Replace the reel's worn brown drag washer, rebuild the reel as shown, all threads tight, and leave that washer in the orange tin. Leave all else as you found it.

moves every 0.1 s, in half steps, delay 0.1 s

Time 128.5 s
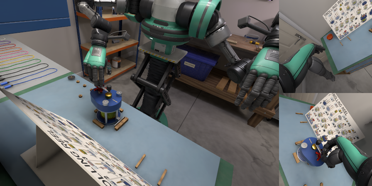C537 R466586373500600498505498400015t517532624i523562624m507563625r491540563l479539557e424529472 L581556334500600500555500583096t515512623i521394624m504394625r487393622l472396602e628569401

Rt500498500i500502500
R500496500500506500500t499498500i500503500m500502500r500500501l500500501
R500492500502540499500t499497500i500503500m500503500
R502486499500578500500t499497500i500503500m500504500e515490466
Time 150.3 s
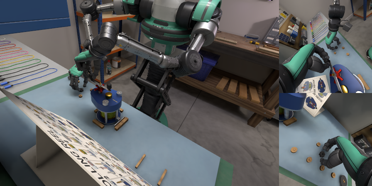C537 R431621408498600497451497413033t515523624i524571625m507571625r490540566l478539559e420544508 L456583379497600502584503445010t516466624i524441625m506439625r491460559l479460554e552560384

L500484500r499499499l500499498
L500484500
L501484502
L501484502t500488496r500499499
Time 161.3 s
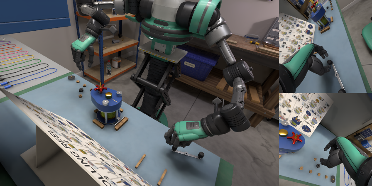C537 R444582395498600497440496420018t515523624i516569625m507543574r491540566l479539559e419536492 L547615328498600497597502476032t515477624i524430625m506430625r490460566l479461560e616568390

R553496444500506500500
R553498444500506500500
R552498447500506500500
R546502454500506500500
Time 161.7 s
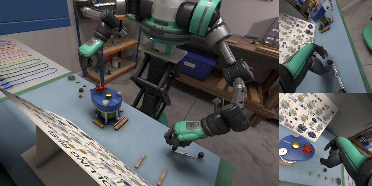C537 R457581381498600498436497424018t515524624i516570625m506543574r490540566l479539560e424537474 L547615327498600497597502476032t515477624i524430625m506430625r490460566l479461560e616568389

R539504463
R526516474
R516526485498502501500e512506482
R506528493
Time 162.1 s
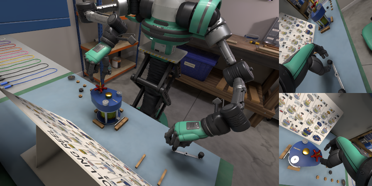C537 R464584374498600498434497425018t515524624i516570625m506543574r490540566l479539560e430539463 L548615327498600497597502476032t515477624i524430625m506430625r490460566l479461560e616568390

R501522497
R501514502
R501506502
hold
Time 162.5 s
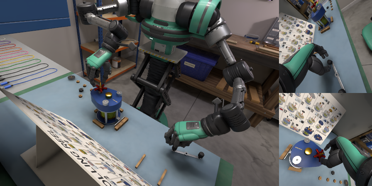C537 R465588374498600498433497426018t515524624i516570625m506543574r490540566l479539560e431540462 L547615327498600497597502476032t515477624i524430625m506430625r490460566l479461560e616568390

hold
R501500502500506500500
R501500502500514500500
R503500501500522500500
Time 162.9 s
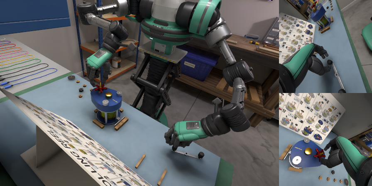C537 R465588374498600498432497427018t515524624i516570625m506543574r490540566l479539560e431541462 L548615327498600497597502476032t515477624i524430625m506430625r490460566l479461560e616568390

R503502501500530500500
R503502501500532500500
R503502503500532500500
R503502503502532499500
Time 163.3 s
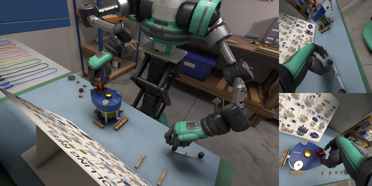C537 R465588374498600498419497441018t515524624i516570625m506543574r490540566l479539560e434542458 L548615327498600497597502476032t515477624i524430625m506430625r490460566l479461560e616568390

R505502502502530499500e521500477
R503502501500524500500
R501504502500518500500
R501514502500512500500
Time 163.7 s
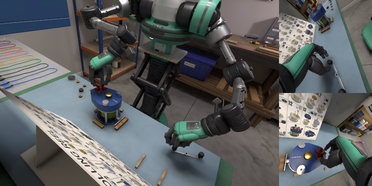C537 R466589374498600499408497460018t515524624i516570625m506543574r490540566l479539560e439543453 L548615327498600497597502476032t515477624i524430625m506430625r490460566l479461560e616568390

R500520500t500502500i500499500
R500516500t500504500i500497500
hold
R500500500t499504500i499496500
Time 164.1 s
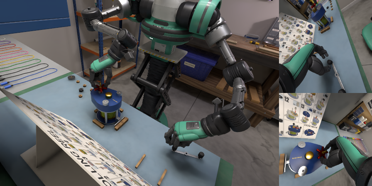C537 R466592374498600499406497465014t515526624i516568625m506543574r490540566l479539560e440545453 L547615327498600497597502476032t515477624i524430625m506430625r490460566l479461560e616568390

hold
Rt500502500i500496500
Rt501504499i501496499r500500499l500500499
Rt501507498i501493498m500500497r500500497l500500497
Rt500505499i500496499l501500497
Rt499505499i500495499m500500497r500500497
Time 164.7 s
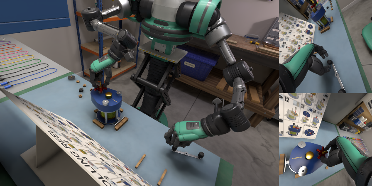C537 R466592374498600499406497465009t516530624i516564625m506543573r490540565l478539558e440545452 L547615327498600497597502476032t515477624i524430625m506430625r490460566l479461560e616568390

R500498500500498500500m500500497r500500497l501501498
R500498500500488500500t500505499m500500497r500500497l500500498
R500498500500476500500m500500497r500500497l500500498
R498498501500466500500
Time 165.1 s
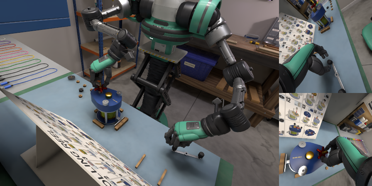C537 R466592374498600499408497462008t515531624i515564625m506543569r490540561l479540555e439545453 L548615327497600497597502476032t515477624i524430625m506430625r490460566l479461560e616568390

R497500499500456500500t499506499i501494499m500500497r500501498l500501498
R497500497500442500500t497508498i501492498r500501498e463484543
R496500495499428498500t496509497i502490497m500500497l500501498
R496500495499410498500t494510497i502488497m500501498r500501498
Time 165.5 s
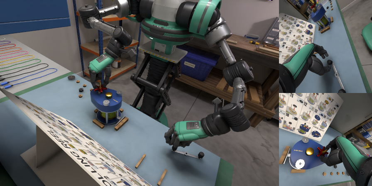C537 R465592374498600499425497434008t520531624i515565625m507544566r490541559l479540553e434543459 L548615328497600497597502476032t515477624i524430625m506430625r490460566l479461560e616568390

R500500496499398498500t492510497i502486496m500501498l500501499
R502500495499398498500t493511497i503485496l500501499e469478551
R503500497499404498500t498509497i503484495m500501499r499501499e478468532
R501500497499410498500t502509497
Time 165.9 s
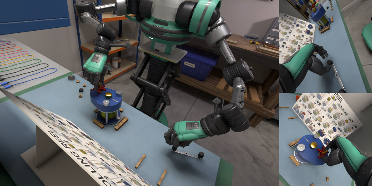C537 R465592373499600498484498401006t513533623i515565625m507544563r490542557l478542552e426539472 L547615327498600497597502476032t515477624i524430625m506430625r490460566l479461560e616568390

R504500499501412497500t503508498i502487496
R504500499501414497500t503510497i502487496r500501499
R506500498499412498500
R508500499500408500500
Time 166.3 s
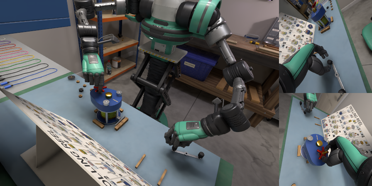C537 R465592372501600498547498412007t513532624i515564625m507545563r490543556l478542551e425537472 L547615327498600497597502476032t515477624i524430625m506430625r490460566l479461560e616568390

R508498499499420498500t502507498i501492498
R507500502501454497500t500502500i500499500
R505492502t501500500i500502500
R503470503t501500500i500503500
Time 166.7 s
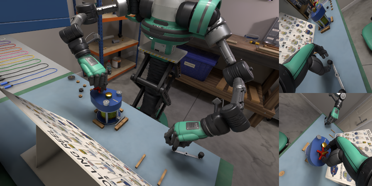C537 R465592371503600499585497447009t512531624i515563625m507545563r490543556l478542551e430541464 L547615327498600497597502476032t515477624i524430625m506430625r490460566l479461560e616568390

R501452504501502502500t501500499i500503500
R502446506503510501500t501497500i500504500m500500501r500499501l500500501e490468506
R504456509505522502500t501494500m500499505r500500503l500498504
R507472517510540504500i500503500m500498507r500499504l500499503
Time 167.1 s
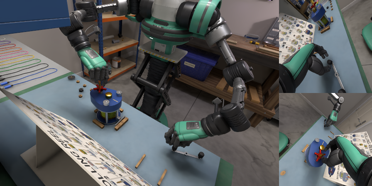C537 R466584372502600499584498445012t513529624i515567625m507545563r490543556l478542551e429537464 L548615328497600497597502476032t515477624i524430625m506430625r490460566l479461560e616567390

R510486524515556505500t502497500m500498508r500497505l501498505
R514492529519570503500m500500506r500498506l501500503
R517492532521580505500m500500502l500500503
R518490534521584505500m500500502r500501503l500500502e491458514
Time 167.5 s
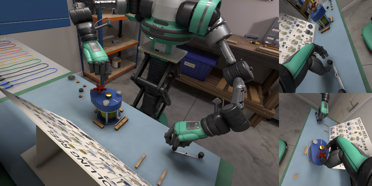C537 R468580377501600509557507418017t515524624i515570625m507543572r490540562l478540557e425531470 L547615327498600497597502476032t515477624i524430625m506430625r490460566l479461560e616567390

R516490535521584505500r500500502e497458503
R516490535521584505500
R515490533521582505500l501500501
R515492533521578505500
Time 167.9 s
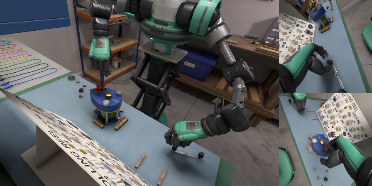C537 R472578385508597522499522402017t515524624i515570625m507543574r490540566l478540559e424523471 L548615327497600497597502476032t515477624i524430625m506430625r490460566l479461560e616568390

R514492529519568503500l501499501
R509494522514550503500e510480483
R506496515510532503500
R503496507505516502500
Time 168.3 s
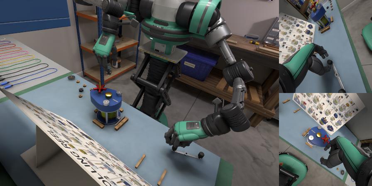C537 R475577391518594527453533418017t515524624i515570625m507543574r490540566l479539560e426519468 L548615327497600497597502476032t515477624i524430625m506430625r490460566l479461560e616568390

hold
hold
Rt500499501
Rt509504501i499509501m499500502
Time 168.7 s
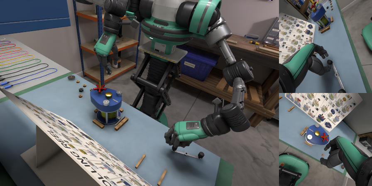C537 R475576392519594528447534422017t515524624i515570625m507543574r490540566l479539560e427518466 L547615327498600497597502476032t515477624i524430625m506430625r490460566l479461560e616568390

Rt535520495i499530498m498506525r500498510l500499503
Rt549540481i502552488m496544550r497519544l498504523
Rt540555465i510555477m500589538r493568551l490533543
R500500500t507559456i508537476m504596505r493600519l483576526
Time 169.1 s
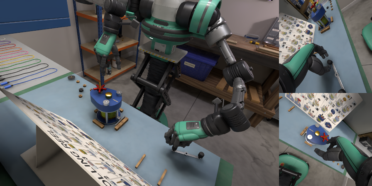C537 R475576392519594528447534422023t560551614i518615618m507565618r489546599l477539576e427518466 L548615327497600497597502476032t515477624i524430625m506430625r490460566l479461560e616568390

Rt492541467i507518485m499561482r496582486l483577499
Rt495517484i503505495r500529487l491540489
Rt498504497i502498503m497505496r500505496l499509493
Rt496495508i502493507m499464517r501483511l500496503
